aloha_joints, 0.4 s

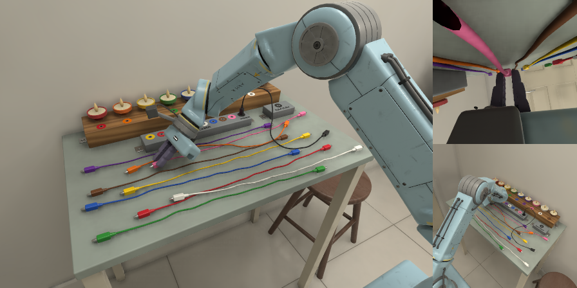R joints -13 47 4 86 42 65 42, 607 303 816, -8 75 -66, -99 -12 -1, 11. Torso joints 374. Base. Camera 91 419 1244, 71 -38 -60, -45 -89 2
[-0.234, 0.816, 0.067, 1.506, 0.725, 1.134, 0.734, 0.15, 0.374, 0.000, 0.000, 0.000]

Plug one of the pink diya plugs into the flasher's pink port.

[-0.373, 0.702, -0.111, 1.382, 0.358, 1.241, 0.955, 0.00, 0.374, 0.000, 0.000, 0.000]
